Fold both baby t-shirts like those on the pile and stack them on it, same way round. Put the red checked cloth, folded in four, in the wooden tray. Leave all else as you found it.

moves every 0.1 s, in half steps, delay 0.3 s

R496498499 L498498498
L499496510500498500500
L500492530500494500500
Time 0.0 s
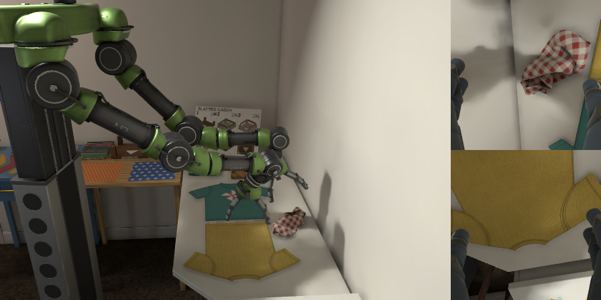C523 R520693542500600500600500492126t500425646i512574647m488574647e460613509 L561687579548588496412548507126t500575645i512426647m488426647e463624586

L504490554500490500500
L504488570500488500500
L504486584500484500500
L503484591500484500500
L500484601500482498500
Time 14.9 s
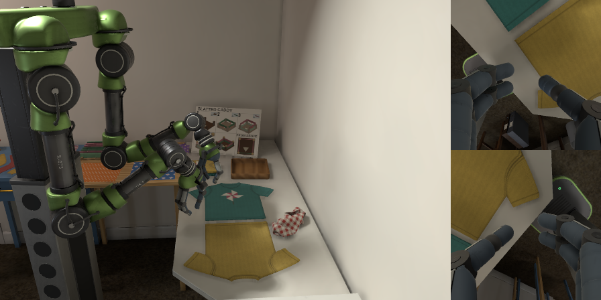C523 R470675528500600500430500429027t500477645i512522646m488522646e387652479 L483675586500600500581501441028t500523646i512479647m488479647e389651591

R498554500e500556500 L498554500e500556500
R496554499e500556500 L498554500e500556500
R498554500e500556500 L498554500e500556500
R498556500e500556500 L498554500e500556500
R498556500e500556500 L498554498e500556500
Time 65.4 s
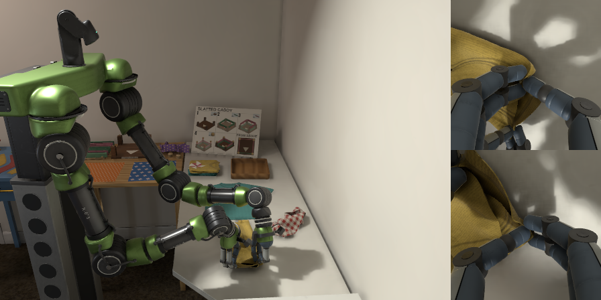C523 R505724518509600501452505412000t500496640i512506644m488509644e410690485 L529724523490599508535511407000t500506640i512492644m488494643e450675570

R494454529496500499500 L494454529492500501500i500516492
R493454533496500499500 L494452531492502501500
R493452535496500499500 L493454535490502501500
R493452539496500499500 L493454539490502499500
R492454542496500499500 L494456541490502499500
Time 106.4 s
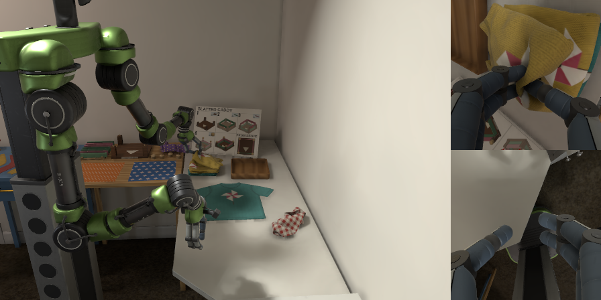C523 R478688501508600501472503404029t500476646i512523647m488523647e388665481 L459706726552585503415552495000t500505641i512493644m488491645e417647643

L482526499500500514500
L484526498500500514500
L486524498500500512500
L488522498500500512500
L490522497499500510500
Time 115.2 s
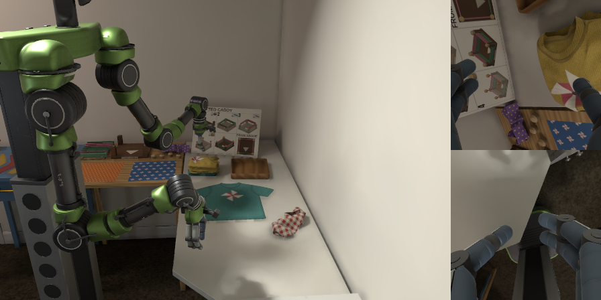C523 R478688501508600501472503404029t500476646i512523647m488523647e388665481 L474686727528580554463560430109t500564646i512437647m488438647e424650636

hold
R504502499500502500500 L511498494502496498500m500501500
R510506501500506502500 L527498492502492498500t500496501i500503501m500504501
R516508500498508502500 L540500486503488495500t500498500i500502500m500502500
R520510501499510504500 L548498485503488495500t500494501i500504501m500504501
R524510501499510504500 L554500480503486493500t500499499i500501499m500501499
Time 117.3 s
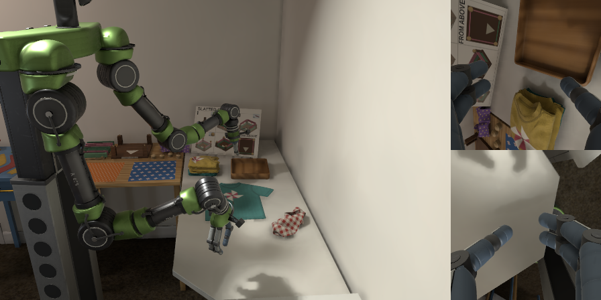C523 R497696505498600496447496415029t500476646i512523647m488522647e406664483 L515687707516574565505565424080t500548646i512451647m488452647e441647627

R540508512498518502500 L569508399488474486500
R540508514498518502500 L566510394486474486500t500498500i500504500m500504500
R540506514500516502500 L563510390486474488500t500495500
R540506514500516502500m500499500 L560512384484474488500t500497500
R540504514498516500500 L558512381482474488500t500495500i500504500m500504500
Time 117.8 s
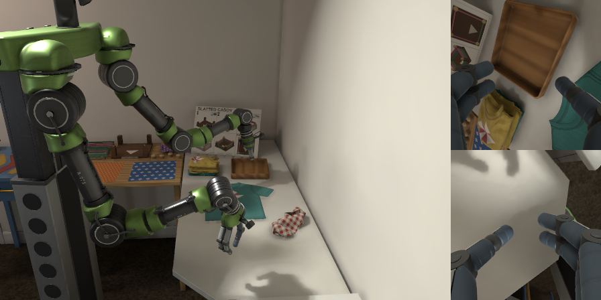C523 R505698507495600495438493422028t500477646i512522647m488522647e414662484 L530689689511577563525559423068t500543645i512457647m488458647e447646621

R538504515498516500500 L555512377482474488500t500488498i500510499m500510499
R537502517498516500500 L551512374480474491500t500497500i500505500m500504500
R537502517500516500500 L546512370480474491500t500492499i500507499m500507499
R537502519500514500500 L542512369479476493500t500501501i500502500m500501500
R537502517500514500500t500501500 L538512367479476493500t500499500i500503500m500503500
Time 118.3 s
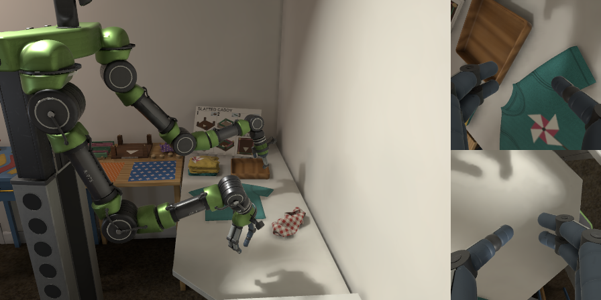C523 R514700510493600495429491430027t500477646i512522647m488521647e421660486 L543692666506583556543548424056t500536645i512463647m488463647e452645614

R535500517500514500500 L533510366477476493500t500497500i500502500m500503500
R535500517498514498500 L529510365477476495500t500498500i500503500
R533498518498514498500 L525510365477478495500t500496500i500503500m500503500
R531498518500512498500 L522508368477480497500t500490498i500509499m500508499
R529498518500512498500 L518508370477480497500t500499500i500501500m500501500
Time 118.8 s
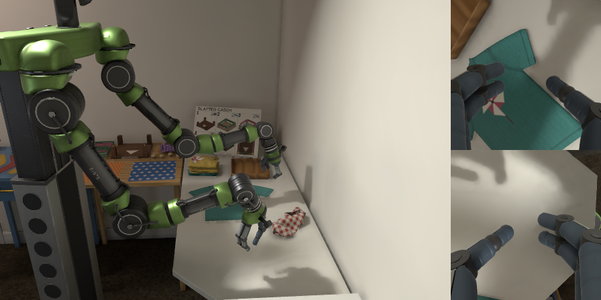C523 R521700514491600495422490438027t500478646i512522647m488521647e428657489 L552695640502590544559535427046t500531645i512469646m488469646e457644606

R529496518500510498500i500499500 L514508373477480497500t500493498i500506499m500507499
R529496518500510498500 L513506375478480499500t500502502i500501501m500501501
R525496517500510500500 L509504380478482499500t500497500i500503500m500503500
R525496517500510498500 L506502384478484501500t500501502i500501501m500501501
R522496515500510498500 L502504389480484501500t500496499i500503499m500504499
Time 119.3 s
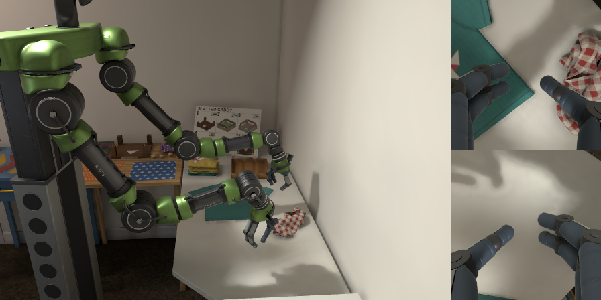C523 R528700518492600495417491445026t500478646i512522647m488521647e434654491 L557698613498596529570522432034t500525644i512474646m488474646e459643598

R520496515500508498500 L499502395480486501500t500491497i500507498m500508498
R518496514500508498500 L498502401482486501500t500499500i500501500m500501500
R516496512500506498500 L495500410482488503500t500497500i500502500m500502500
R516494510500506498500 L495500420484490502500t500503502i500499501m500498501
R509496507 L494500444490492501500t500498500i500502500m500502500
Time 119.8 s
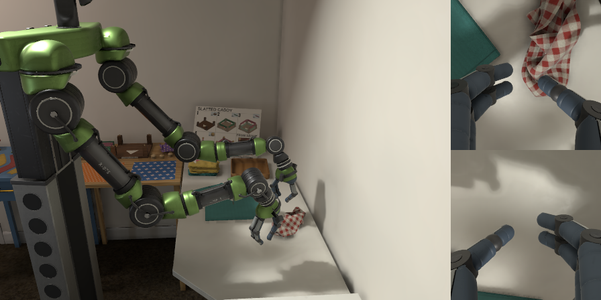C523 R534700522492600496413491451026t500478646i512521647m488521647e439651494 L559699589495599515578513439025t500521644i512478646m488479646e461643591

Lt500502501i500500501m500499501
L496498488498498500500
hold
hold
L498498500
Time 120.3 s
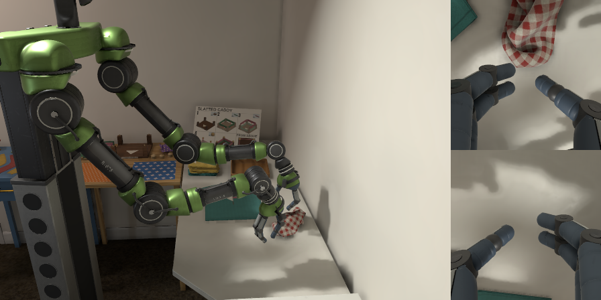C523 R537699524493600495412491454026t500478646i512521647m488521647e442649495 L558700575493600505582509443022t500519645i512480646m488481646e461642587

hold
hold
L498498502
hold
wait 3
B500503501
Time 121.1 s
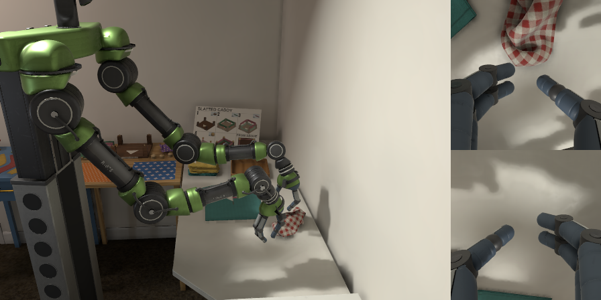C523 R537699524493600496412491454026t500478646i512521647m488521647e442649495 L558700575493600505582509443024t500521646i512479647m488480647e461642587

B500511503
B499523507
R499498506 B498535511
B498545514
B497553517
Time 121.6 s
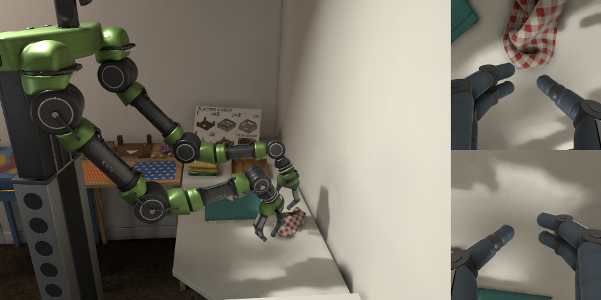C523 R537699526493600496412492453026t500478646i512521647m488521647e442649497 L558699578493600505582509444024t500521646i512480647m488480647e461642590

B497559519
B497561519
B497561519
B496558519
B497554517
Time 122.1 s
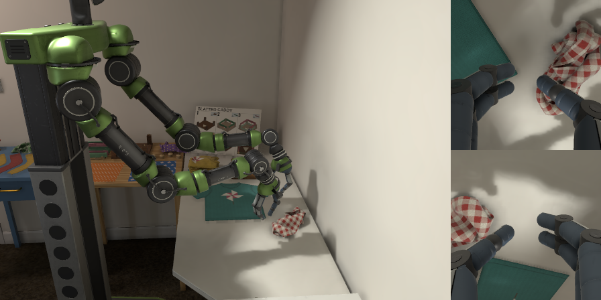C523 R538699564493600495415491448026t500478646i512521647m488521647e444649525 L556700616492600504585509449024t500521646i512480647m488480647e458642618

B498546515
B498537512
B499526509
B500515504
hold
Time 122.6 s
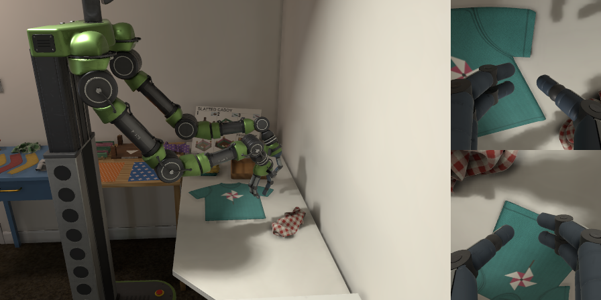C523 R536699603493600494418491443026t500478646i512521647m488521647e445649559 L551700656492600504588508454024t500521646i512480647m488480647e453642653

hold
hold
hold
hold
hold
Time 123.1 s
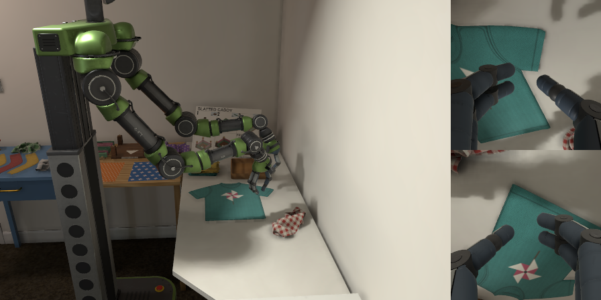C523 R536699609493600495419491442026t500478646i512521647m488521647e445649568 L550699662492600504589509455024t500521646i512480647m488480647e452642662

hold
hold
hold
hold
R498508498e504508501 L498508498e504506499
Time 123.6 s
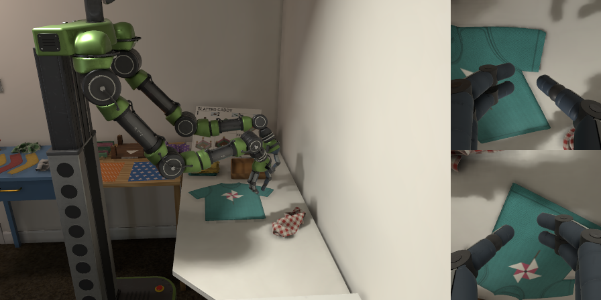C523 R536699610493600494419491442026t500478646i512521647m488521647e445649568 L550700663492600504589509455024t500521646i512480647m488480647e452642662

R498526500e504524501 L498524500e504522501
R498544500e504540501 L498544500e504540501
R498556500e504550501 L498556500e504550501
R498556498e504554501 L498558498e504552499
R498548498e504552501 L498548498e504550499
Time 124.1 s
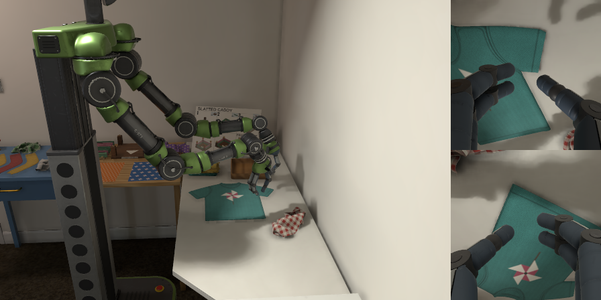C523 R536702609493600495419492442026t500478646i512521647m488521647e445650568 L550702663492600504589509455024t500521646i512480647m488480647e452644662

R498530498e504536501 L498530498e504534499
hold
hold
hold
R500508498 L498506500
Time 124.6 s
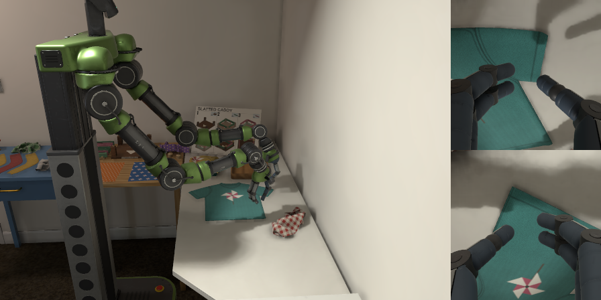C523 R536712609493600495419491442026t500478646i512521647m488521647e445661568 L550712663492600504589509455024t500521646i512480647m488480647e452654662

R502516498500502500500 L500514500
R505526495 L502524502
R507530495500504500500 L504530501
R509534493500504502500 L507534503500500502500
R509538495500504502500 L507536503t500501500
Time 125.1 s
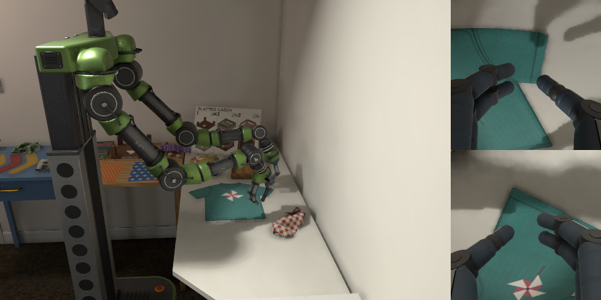C523 R536713609493600495419491443026t500478646i512521647m488521647e445661568 L550713663492600504589509455024t500521646i512480647m488480647e452655662

R509540495500504502500 L507538503
R509540495500504500500 L507540503
R509538493500504500500 L507536503502500500500
R509536493500504500500 L507534503
R507532493 L505530503
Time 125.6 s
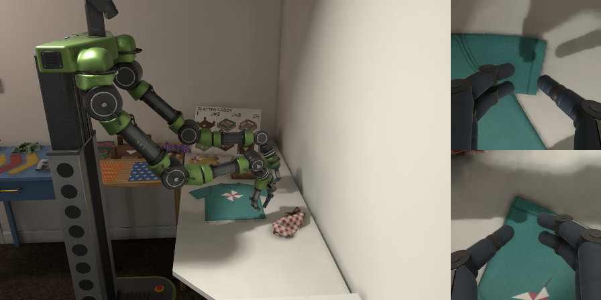C523 R538721608492600495417490445026t500478646i512521647m488521647e448660568 L552721663491600504589510455025t500522646i512480647m488480647e455652662

R507526495500504500500 L502524502
R504516497 L500516502
R502508498 L498506500500500500500
hold
hold
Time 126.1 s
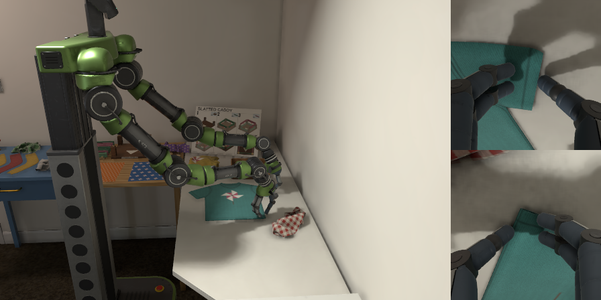C523 R540728607491599495416490447026t500478646i512521647m488521647e450658568 L553728664491599505589510455025t500522646i512480647m488480647e459648663

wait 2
R498500498 L498500498
R496504499 L496504499
R496506499 L496506499
R496508499 L496508501
R496508499 L496508501
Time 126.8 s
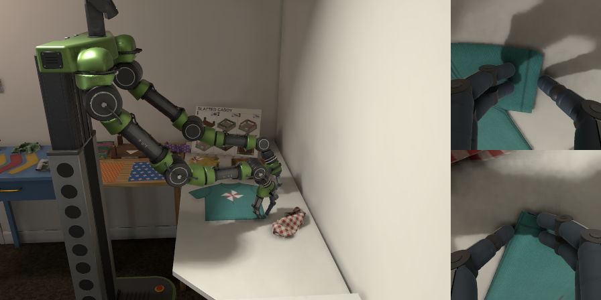C523 R541729607491599495416490447026t500478646i512521647m488521647e451658569 L553729664491599505589510455025t500522646i512480647m488480647e459647663

L496510501
L494508501
hold
L494506501t500502501
Ri500499500 Lm500501500
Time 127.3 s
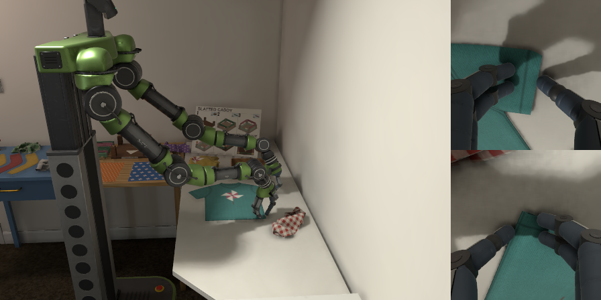C523 R541729607492600495415491447025t500479645i512521647m488521647e451657569 L554729664491600504589510455024t500521645i512479647m488480647e460646663

R493506497t500503499i500497499m500497499 L492506501t500498500i500503499m500504499
R491504495498500502500t500507498i500494498m500494498 L490506503t500493498i500507498m500507498
Rt500514495i500489496m500489496 L488506504t500486495i500512496m500512496
R491502495t500520491i500484494m500484494 L486504504t500480491i500516494m500516494
R491500495t500523488i500481492m500481492 L488502502t500481491i500516494m500516494
R491500495t500517491i500485494m500485494 L490500501i500513495m500513495
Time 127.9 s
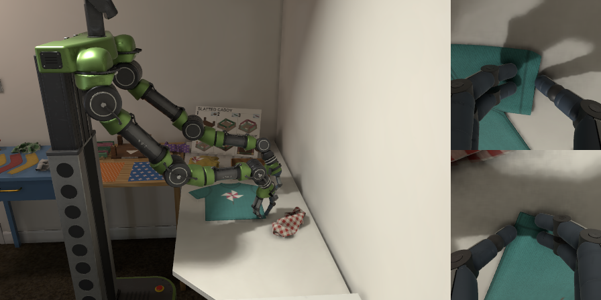C523 R540730607492600495415490447018t500483644i512517646m488518646e451658569 L553730664491600504589510455016t500517644i512483646m488484646e460647663

R491500495t500511495i500488496m500489497 L490500501t500492497i500509497m500509497
R493502495t500512495 L490502503t500493498i500507498m500509497
R493504495t500513494i500487495m500488496 L490504503
R491506495t500515493i500486494m500487495 L490506503t500490496i500509497m500511496
R491508495t500515492i500485493m500486494 L490508501t500489495
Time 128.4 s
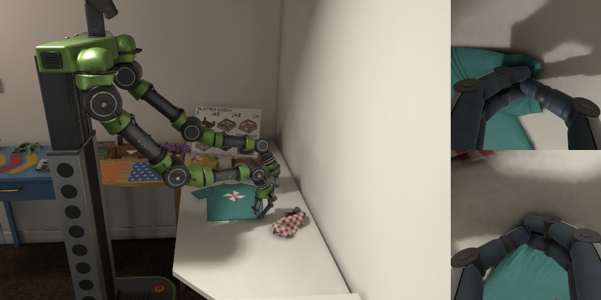C523 R539730606491599495416490447000t500496639i512507643m488507642e449659568 L552730665491599505589510455000t500503638i512496642m488495643e458649663

R491508495t500516492 L488506502t500488494i500511496m500512495
R491506495t500516491i500484493 L488506502t500486493i500512495m500513494
R491506495m500487494 L488506504t500485492i500512494m500514493
Li500512494
Lt500485491m500514493
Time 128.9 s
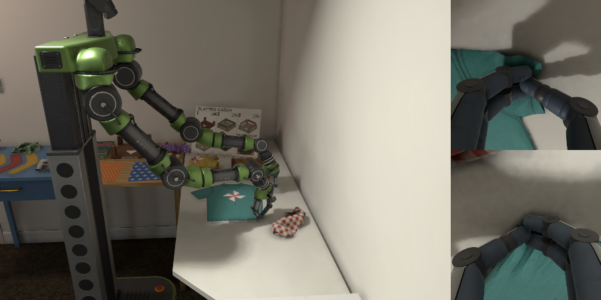C523 R538730606492600495415490447000t500496640i512507644m488505643e448659568 L551730666491600505589510455000t500502639i512497642m488497643e457650663

R495504497 Li500513493
Rt500517491
hold
Rm500486494 Li500513494
Ri500484492
Rt500517490
Ri500483492 Lm500514493
Rm500486493
hold
R496502499 L494502499
R496496499500498500500 L492492499
R496488499500498498500 L490478497t500485491i500513493
R496480499 L490462497498500498500
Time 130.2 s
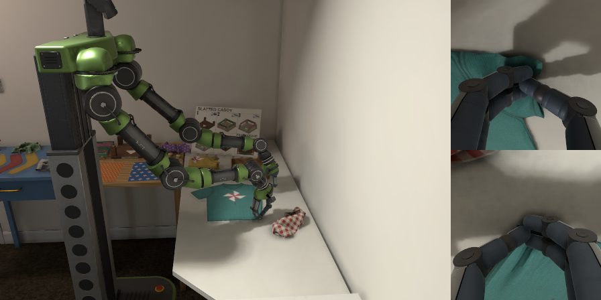C523 R537730605491599495416490447000t500496641i512506644m488505643e448660567 L550730666491599505589510455000t500501639i512498643m488498643e456651663

R496470499501498496500m500485493 L489448495
R494464499 L487438496497500496500t500485492
R496460499503496495500 L483436496499500496500
R498460498t500518490 L483432496499500496500m500514493
R497460496503496495500 L481432495497500496500t500485491i500514493m500515492
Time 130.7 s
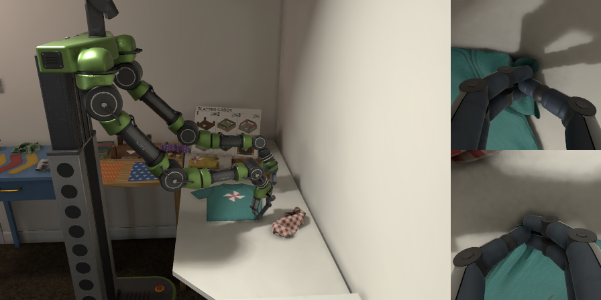C523 R537728605492600495416490447000t500496641i512506644m488505643e446661567 L549726666491600504589509455000t500501639i512498643m488498643e453654663

R497458496503496495500 L479430495497500494500
R497458496503496495500i500483491 L475432493497500494500
R497458496503498495500 L475432495497500494500
R497462496503498495500 L475438495497500496500
R497464496503498495500 L475442495497500496500
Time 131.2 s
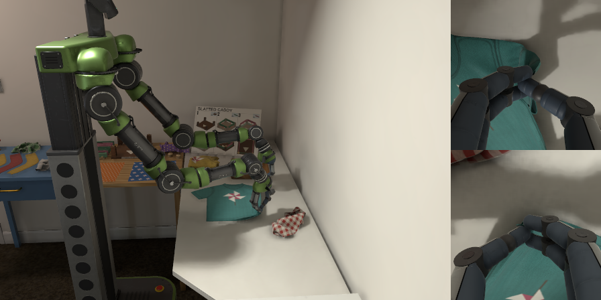C523 R537720605495600497417494444000t500496641i512506645m488505644e444663565 L546713665495600503589506455000t500500640i512498643m488498643e447658663

R497470496503498495500 L477452495497500496500
R497474496 L479458497497500496500
R498480498502498498500 L483468496
hold
hold
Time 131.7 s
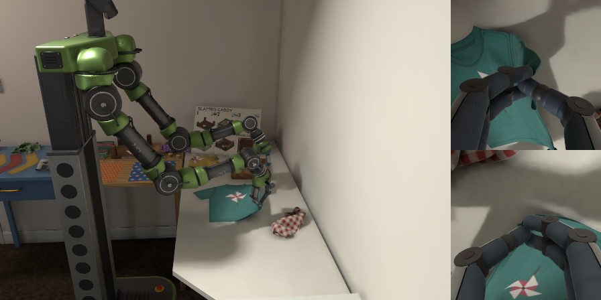C523 R537713604499600499418498443000t500496641i512506645m488505644e442664564 L542701664498600501589502455000t500500640i512499643m488498643e442662663

hold
R500498498
hold
hold
R500488498500500498500 L498488500
R504478499 L500476500500500498500
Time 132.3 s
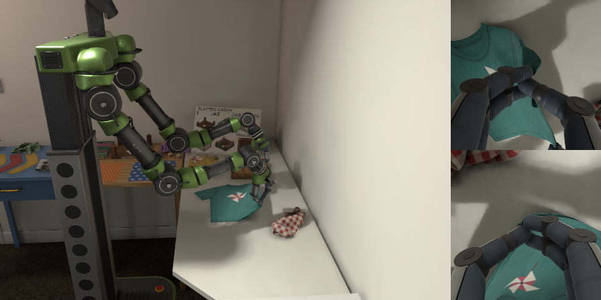C523 R537710604499600500418499442000t500496641i512506645m488505644e442664564 L540697664499600500589501455000t500500640i512499643m488498643e441663663

R508468499 L502464500
R510460499501500496500 L502458498499500496500
R512454498 L502452498
R514450498501500496500 L504446497501500496500
R516444498499500496500 L506440499
R518438497499500496500 L506436499501500496500
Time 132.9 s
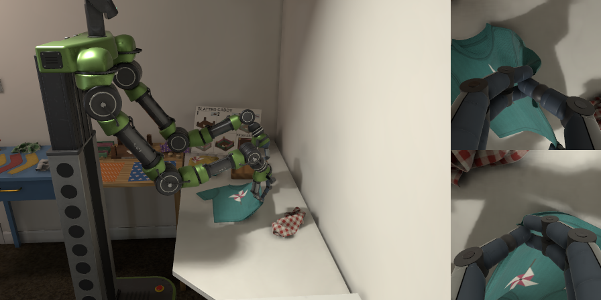C523 R538706604501600500418500442000t500496641i512506645m488505644e443664564 L540692664500600500589500455000t500500640i512499643m488498643e442662663

R518434499499500496500 L508432499499500496500
R518432499501500496500 L508428499499500496500
R520430499501500496500 L510424499499500496500
R520428499501500496500 L512422498501500494500
R522426499499500494500 L512422498
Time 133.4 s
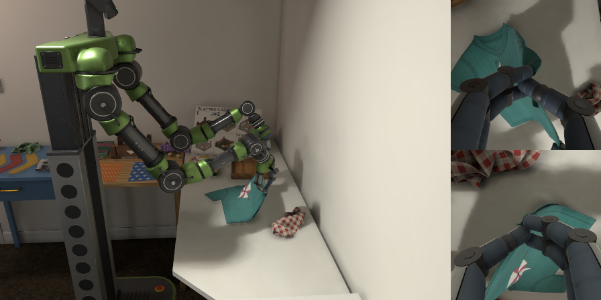C523 R542695604503600500418503442000t500496641i512506645m488505644e446661565 L542681664503600500589498455000t500500640i512499643m488498643e445660663

R522422499499500494500 L514420498501500494500
R522420499501500494500 L514418498499500494500
R520418499501500494500m500484492 L514416498499500492500
R520416499501500492500 L514414498501500492500
R520414499501500492500 L516412498501500492500
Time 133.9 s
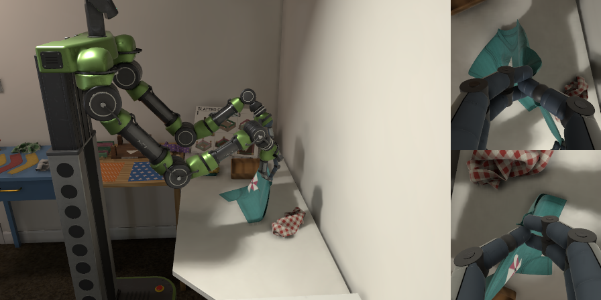C523 R546681604507600500419506442000t500496641i512506645m488505644e452657567 L545666664506600501589495455000t500500640i512499643m488498643e451655664

R520416499501500492500 L516412498501500494500
R520420497501500494500 L518416499501500494500m500515492
R520424499499500494500 L520422499501500494500
R522430499499500494500 L522428499501500492500
R524436499499500492500 L524434499
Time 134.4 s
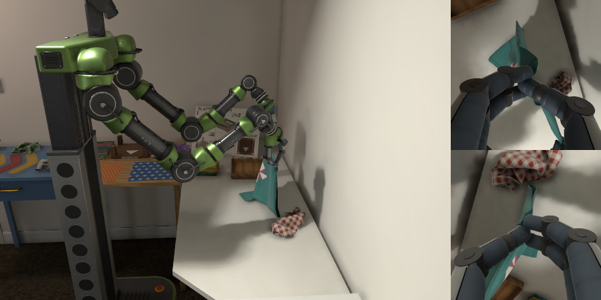C523 R551665604512599501419510442000t500496641i512506645m488505644e458652568 L548649664512599501589490455000t500500640i512499643m488498643e458648664

R526444498501500492500 L524442499499500492500
R528454498501500492500 L526452498499500492500
R532460499501500492500 L530460500501500490500
R534468499501500492500 L534466499501500490500
R536472499501500490500 L536472499501500490500i500514492
